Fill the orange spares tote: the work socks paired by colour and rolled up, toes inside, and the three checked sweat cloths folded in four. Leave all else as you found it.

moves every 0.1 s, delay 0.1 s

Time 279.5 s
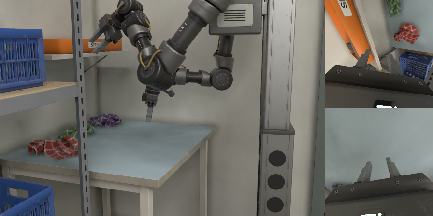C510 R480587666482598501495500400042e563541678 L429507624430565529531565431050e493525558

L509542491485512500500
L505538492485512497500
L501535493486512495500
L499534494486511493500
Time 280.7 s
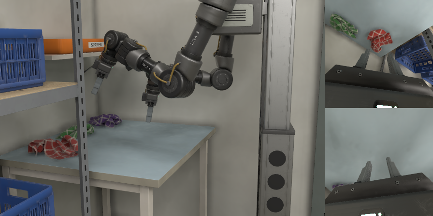C510 R480586666482598501495500400042e563541678 L428550615460591513496512401050e508532567

L482547494490513491500
L485540495492511493500
L489530496494509495500
L494518497496505497500
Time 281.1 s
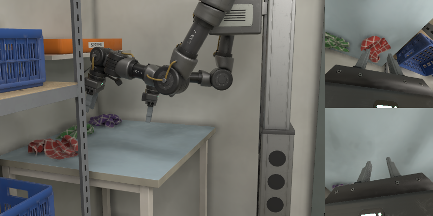C510 R480587666482598501495500400042e563541678 L422566613471595507481502402050e503529570

L496510498498503498500
L498504500499501499500
hold
hold
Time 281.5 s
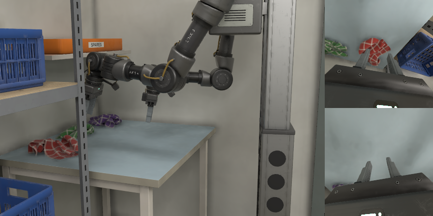C510 R480586666482598501495500400042e563541678 L421569613473596506479500402050e501528570

hold
L501506495500499499476
L501514490
L501524484499497498500
L500531480499496497500
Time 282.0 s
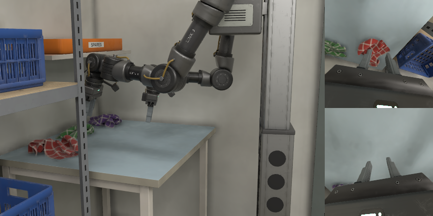C510 R480586666482598501495500400042e563541678 L421571611474596506480500402032e502528569

L500534478500496497500
L500533479500496497500
L501527483500497498500
L500520486499498498500
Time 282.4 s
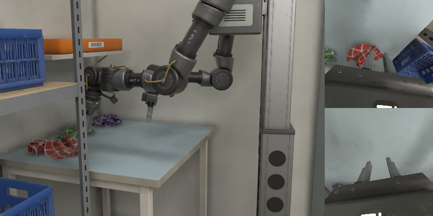C510 R480586666482598501495500400042e563541678 L421585603478598504485500401026e503530565

L501513491
L500507495500499500500
L501504498500499500500
hold
